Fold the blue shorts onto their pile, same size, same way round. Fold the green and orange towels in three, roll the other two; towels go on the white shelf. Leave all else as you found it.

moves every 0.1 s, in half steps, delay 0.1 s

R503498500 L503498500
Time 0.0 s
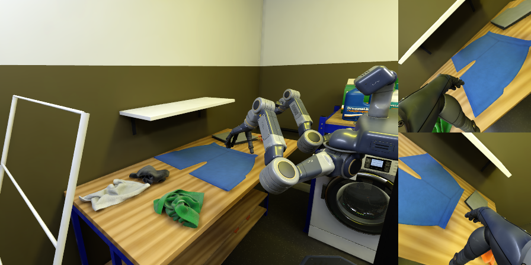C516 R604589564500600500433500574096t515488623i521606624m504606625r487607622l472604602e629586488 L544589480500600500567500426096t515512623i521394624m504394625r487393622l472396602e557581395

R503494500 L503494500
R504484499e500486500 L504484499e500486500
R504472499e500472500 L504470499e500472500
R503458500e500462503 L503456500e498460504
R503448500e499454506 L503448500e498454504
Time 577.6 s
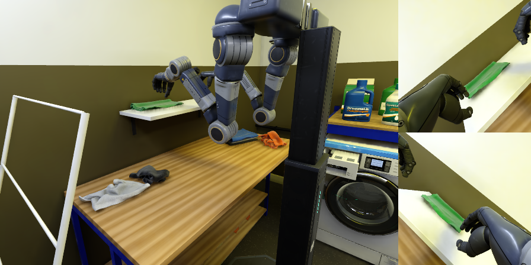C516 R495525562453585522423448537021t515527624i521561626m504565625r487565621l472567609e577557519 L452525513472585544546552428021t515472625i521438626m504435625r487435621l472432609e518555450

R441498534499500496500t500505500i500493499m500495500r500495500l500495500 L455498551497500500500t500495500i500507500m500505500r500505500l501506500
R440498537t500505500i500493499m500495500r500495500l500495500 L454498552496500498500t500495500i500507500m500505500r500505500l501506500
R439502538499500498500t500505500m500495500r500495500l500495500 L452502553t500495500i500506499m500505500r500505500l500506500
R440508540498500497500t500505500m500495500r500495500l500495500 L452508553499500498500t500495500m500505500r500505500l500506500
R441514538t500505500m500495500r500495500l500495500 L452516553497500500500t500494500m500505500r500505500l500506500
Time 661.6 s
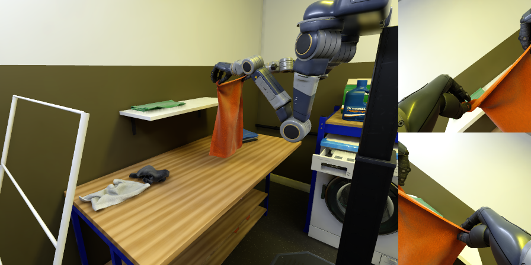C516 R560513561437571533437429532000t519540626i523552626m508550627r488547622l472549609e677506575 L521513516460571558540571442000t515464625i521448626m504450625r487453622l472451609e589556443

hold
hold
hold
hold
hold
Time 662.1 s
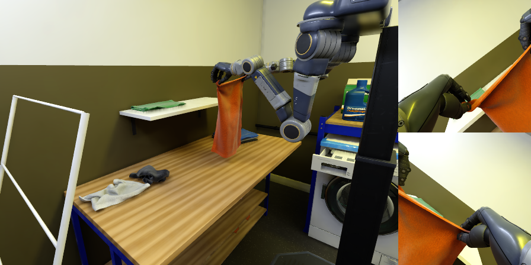C516 R560513561437570533437429532000t519540626i523552626m508550627r488547622l472549609e677507575 L521513516460571558540571442000t515464625i521448626m504450625r487453622l472451609e589556443

hold
hold
hold
hold
hold
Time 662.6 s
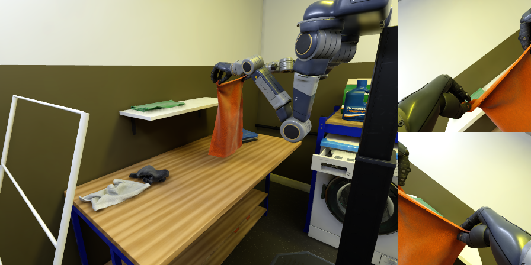C516 R560513561437570533437429532000t519540626i523552626m508550627r488547622l472549609e677507575 L521513516460571558540571442000t515464625i521448626m504450625r487453622l472451609e589556443

hold
hold
hold
hold
hold
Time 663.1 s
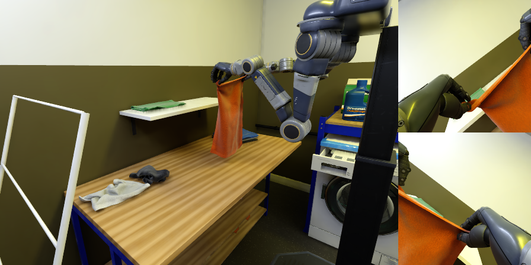C516 R560513561437570533437429532000t519540626i523552626m508550627r488547622l472549609e677507575 L521513516460571558540571442000t515464625i521448626m504450625r487453622l472451609e589556443

hold
hold
hold
hold
hold
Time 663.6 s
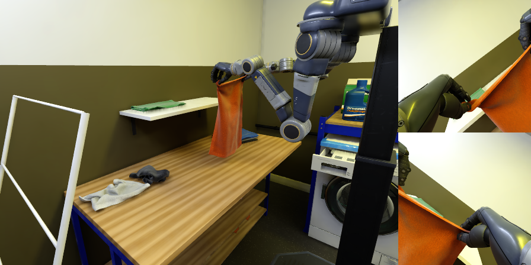C516 R560513561437570533437429532000t519540626i523552626m508550627r488547622l472549609e677507575 L521513516460571558540571442000t515464625i521448626m504450625r487453622l472451609e589556443

hold
hold
hold
hold
hold
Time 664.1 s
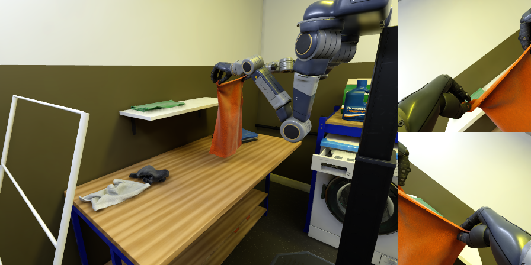C516 R560513561437570533437429532000t519540626i523552626m508550627r488547622l472549609e677507575 L521513516460571558540571442000t515464625i521448626m504450625r487453622l472451609e589556443

hold
hold
hold
hold
hold
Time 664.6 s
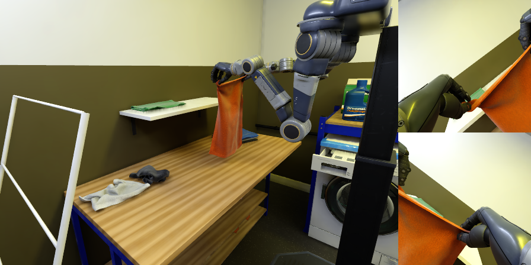C516 R560513561437570533437429532000t519540626i523552626m508550627r488547622l472549609e677507575 L521513516460571558540571442000t515464625i521448626m504450625r487453622l472451609e589556443

hold
hold
hold
hold
hold
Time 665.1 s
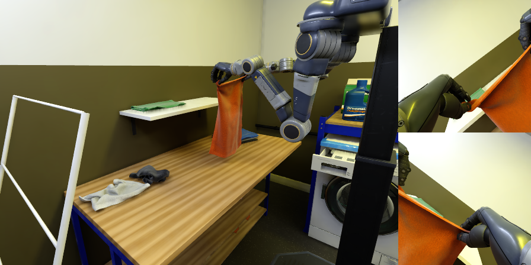C516 R560513561437570533437429532000t519540626i523552626m508550627r488547622l472549609e677507575 L521513516460571558540571442000t515464625i521448626m504450625r487453622l472451609e589556443

hold
hold
Re502516493
Re502552479
Re501578464
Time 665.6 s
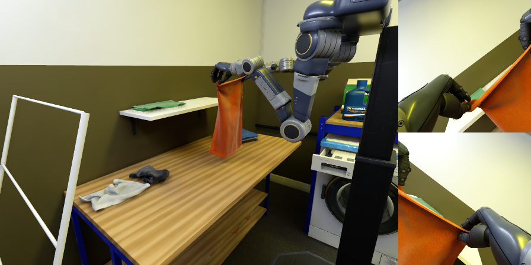C516 R560513561437571533437429532000t519540626i523552626m508550627r488547622l472549609e677511573 L521513516460571558540571442000t515464625i521448626m504450625r487453622l472451609e589556443

Re497586455
Re492584452
Re488580447
Re483576443
Re479570438
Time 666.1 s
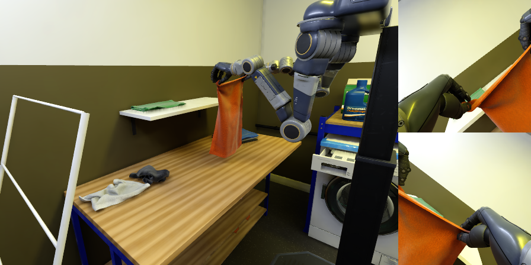C516 R560513561437571532437429532000t519540626i523552626m508550627r488547622l472549609e674533560 L521513516460571558540571442000t515464625i521448626m504450625r487453622l472451609e589556443

Re477564435
Re474558435
Re471552434
Re470546435
Re468538437
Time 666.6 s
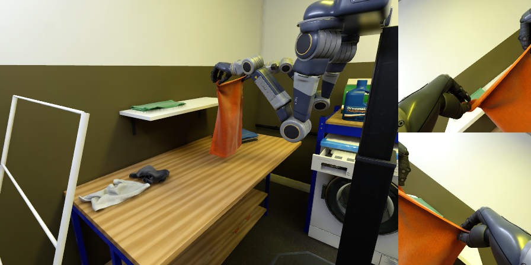C516 R560513561437571532437429532000t519540626i523552626m508550627r488547622l472549609e667548543 L521513516460571558540571442000t515464625i521448626m504450625r487453622l472451609e589556443

Re470532440
Re471524444
Re473520450
Re474516455
Re479512461
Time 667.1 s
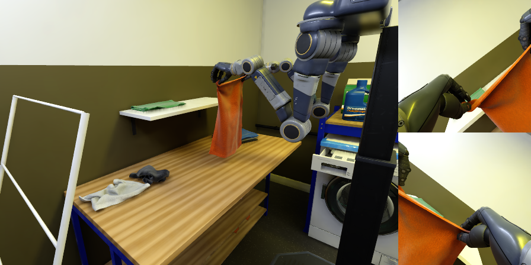C516 R560513561437571532437429532000t519540626i523552626m508550627r488547622l472549609e659555529 L521513516460571558540571442000t515464625i521448626m504450625r487453622l472451609e589556443

hold
hold
hold
hold
hold
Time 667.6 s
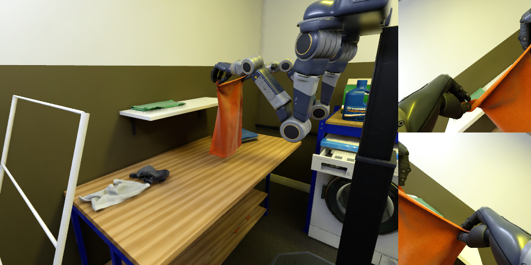C516 R560513561437571532437429532000t519540626i523552626m508550627r488547622l472549609e658555526 L521513516460571558540571442000t515464625i521448626m504450625r487453622l472451609e589556443

hold
hold
hold
hold
hold
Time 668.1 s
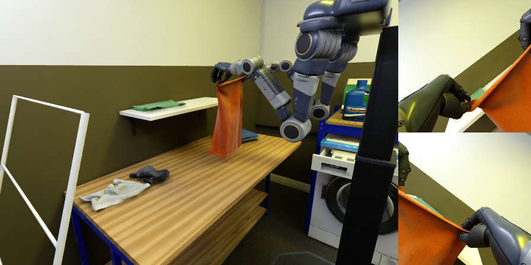C516 R560513561437571533437429532000t519540626i523552626m508550627r488547622l472549609e658555526 L521513516460571558540571442000t515464625i521448626m504450625r487453622l472451609e589556443

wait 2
R499500506 L494498499
R493500510 L489500506
R486502515 L481500511
R481502519 L476502515
R478504521498502501500 L474504519500498500500
R479506523 L474504519
